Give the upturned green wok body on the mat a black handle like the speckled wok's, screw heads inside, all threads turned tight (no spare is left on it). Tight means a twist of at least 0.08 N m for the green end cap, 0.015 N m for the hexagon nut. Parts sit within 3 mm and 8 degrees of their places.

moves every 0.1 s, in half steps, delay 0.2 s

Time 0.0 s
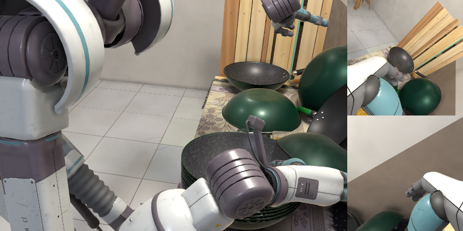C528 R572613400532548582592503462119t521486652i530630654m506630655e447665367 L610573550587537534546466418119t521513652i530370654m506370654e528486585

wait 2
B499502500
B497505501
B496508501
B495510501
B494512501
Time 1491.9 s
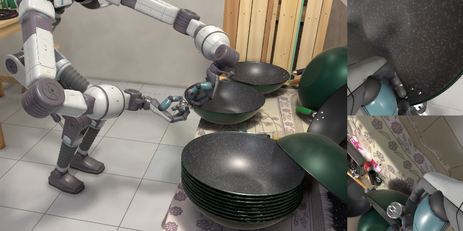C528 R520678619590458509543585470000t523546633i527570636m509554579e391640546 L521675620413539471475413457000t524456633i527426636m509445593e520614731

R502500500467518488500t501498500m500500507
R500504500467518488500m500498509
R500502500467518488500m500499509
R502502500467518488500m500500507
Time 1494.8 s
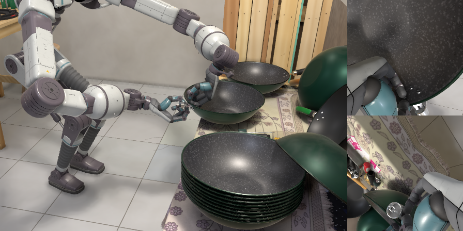C528 R519678619591460510541590485000t524546633i528569635m509554580e389638544 L520675619413539471475413457000t524456633i527428635m509445593e520614730

hold
R500500500t500503499i500497499m500499500 L502500500i500498501
R500500498496502501500t500499500i500499500m500499501 L504498501
R500502498485508497500i500501500m500499501
R500502500474512491500 Li500501499
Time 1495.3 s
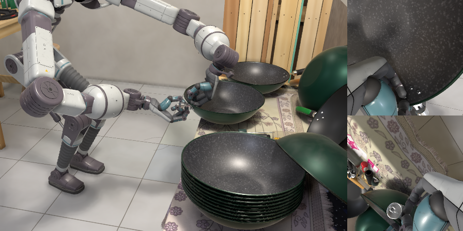C528 R519678619591460510541590483000t524546633i527569636m509555579e389637544 L520675619413539471475413457000t524456633i527426636m509445593e520614730

R500504500467516488500t500498500i500502500
R500502500467518488500i499503500m500499506e524524526
R500500500467518488500m500500507
R502500500467516488500m500500507
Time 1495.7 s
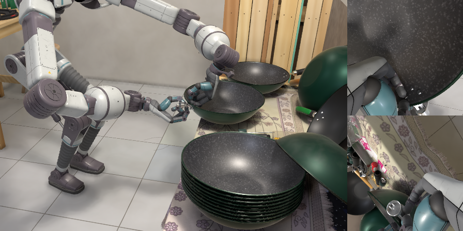C528 R519678618590457510543582463000t524545633i528570636m509555579e393642549 L521675619413539471475413457000t524456633i527427635m509445593e520614730

R500502500467516488500i500501500m500500508
R502502500467518488500
R502502502467518488500m500500503
R502500502469516490500m500500502
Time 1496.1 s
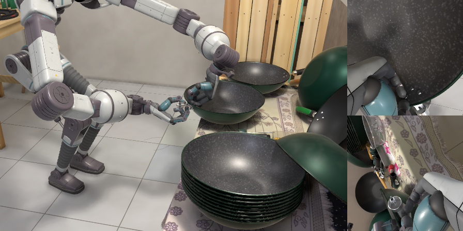C528 R519678618587452511543563436000t524544633i527573636m509554591e397647554 L521674619413539471475413457000t524456633i527427635m509445593e520614730

R502498500482510493500
hold
hold
hold
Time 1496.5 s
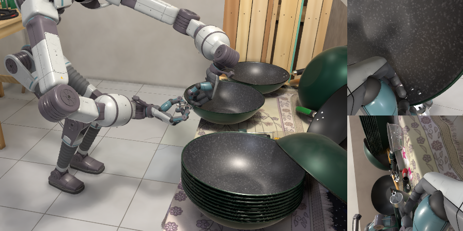C528 R519678618586450512541551424000t524544633i527573636m509554592e399650558 L521675619413539471475413457000t524456633i527427635m509445593e520614730

R500502500t500503501i500496500 L498500498500498500500
R498502498t501505500i501495500
Ri501495500 L498500498
Rt500504500i500495500
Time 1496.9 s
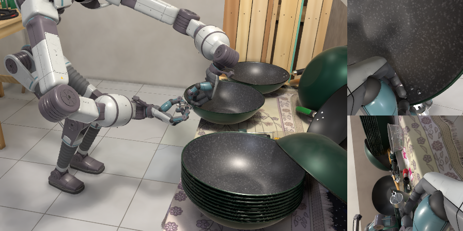C528 R519678618586450512541551424000t524546633i527570636m509554592e399650558 L520674619413539471476413456000t524456633i527427635m509445593e520614731

Rt500500499i500498499 L498502498
R500500498502498502500t501503498i501496497m500500498
R500498500513492505500t501506496i501494496m500499496 L496502499
R500498500526488509500e491480477
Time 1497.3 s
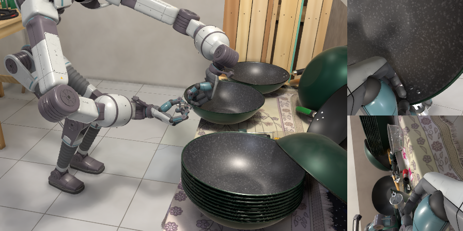C528 R519678618586450512541553426000t524546634i527569636m509554591e398650558 L520675619413539471476413456000t524456633i527427635m509445593e520615730

R498498500533484510500t501507497m500500496
R500498500533484510500m500500496 Li500499501
R500498500533484512500m500500496
R500496502533482512500m500500496
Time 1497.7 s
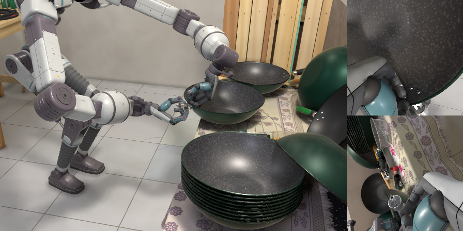C528 R519678618588453510544572446000t524546634i527569636m509554586e396646553 L520675619413539471476413456000t524456633i527428635m509445593e520615730

R498498500533482512500
R500498500533482512500m500500496
R500498500533482512500 Li499499501
R500498500531484510500e487470474
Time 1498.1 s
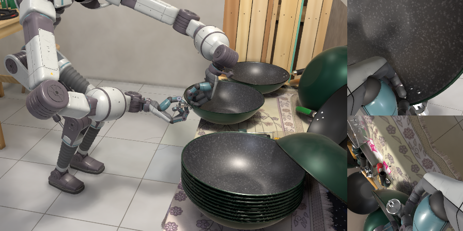C528 R519678618590458510543585469000t524546634i527569636m509554583e391641547 L520675619413539471476413456000t524456633i527427635m509445593e520615730

R500498500518490507500t501507496m500501498
L498502500
hold
Rm500502499
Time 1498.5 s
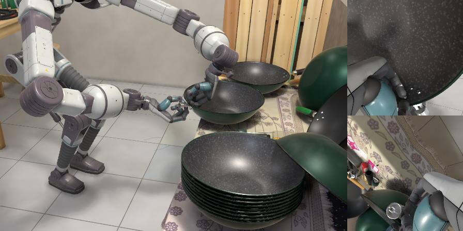C528 R519678619591460510541590485000t524546634i527569636m509554579e389637544 L520675619413539471476413456000t524456633i527427635m509445593e520615731

Rt501505497i501495497m500501499
Rt500502499i500498499m500500501 L502500500
R500500500498502498500t500499500i500501500m500499501 L504498501
R500500498487506495500 Li500499501
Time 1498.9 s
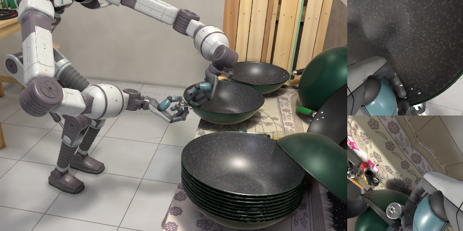C528 R519678618591460511541590484000t524546633i527569636m509555579e389636543 L520675619413539471476413456000t524456633i527427635m509445593e520615730

R500502498474512491500t500498500i500502500
R500504500467516490500t500497500i499504500m500499503 Li500501499
R500502500467518488500t500498500m500500507 Li500501499
R500502500467518488500m500499509
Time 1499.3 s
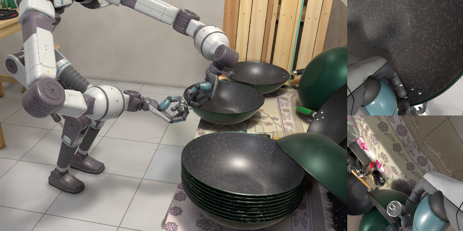C528 R519678618590458511543584467000t524544634i527571636m509555580e391640547 L520675619413539471476413456000t524456633i527426636m509445593e520615730

R500502500467518488500i500501500m500500508
R500502500467518488500m500500506e524522528
R502502502467516488500
R504500499467516488500m499501503
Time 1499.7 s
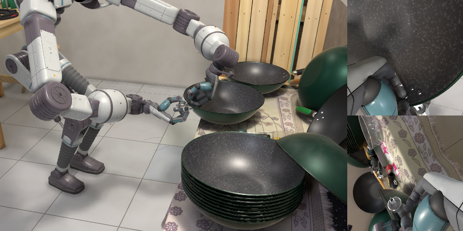C528 R519678618587453511544566439000t524543634i527573636m509554591e395646553 L520675619413539471476413456000t524456633i527427635m509445593e520614730

R502500502469516490500
R500500502482510493500
R500500500495504497500
hold
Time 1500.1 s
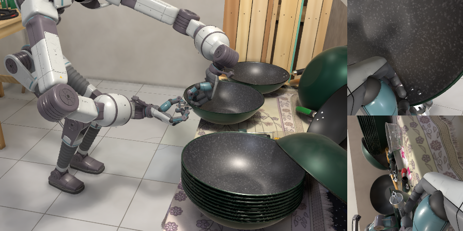C528 R519678618586450512541551425000t524543634i527573636m508555593e399649557 L520675619413539471476413456000t524456633i527427635m509445593e520614730

hold
R500500498t500502500i500498500 L498500498
R497500496t500505500i500494500
L498500498
Rt500505500i501494500 L498500498
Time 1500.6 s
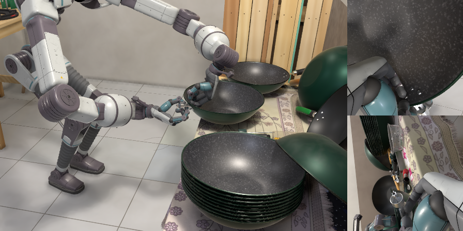C528 R519678618585449512541551425000t524545634i527572636m508555593e399649557 L520675619413539471476413456000t524456633i527427635m509445593e520615730

Rt500500499i500498499 L498502498
R500500500502498502500t501502498i501496497m500500499 L498502498
R500500500513492505500t501504497i501494496m501499496 L496502499
R500500502526486509500t501506496i501494496
